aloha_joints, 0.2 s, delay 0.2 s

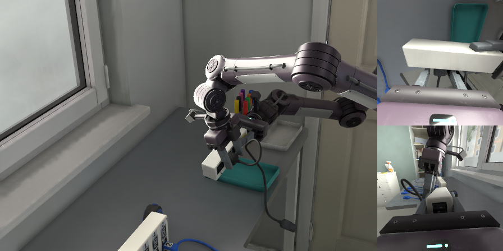R joints 27 16 -30 93 -43 5 -151, 553 104 950, 31 95 0, 95 -31 7, 45. L joints 122 20 -136 74 -71 56 -66, 535 178 934, -28 -17 -95, -33 -90 26, 50. Torso joints 634. Camera 287 1431 1690, 26 -85 -45, -96 -27 -4
[2.129, 0.357, -2.380, 1.285, -1.231, 0.984, -1.159, 0.45, 0.474, 0.287, -0.525, 1.632, -0.758, 0.092, -2.640, 0.41, 0.634]

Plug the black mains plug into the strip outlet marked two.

[2.150, 0.292, -2.452, 1.199, -1.274, 1.103, -1.236, 0.45, 0.489, 0.280, -0.521, 1.618, -0.777, 0.090, -2.594, 0.33, 0.634]
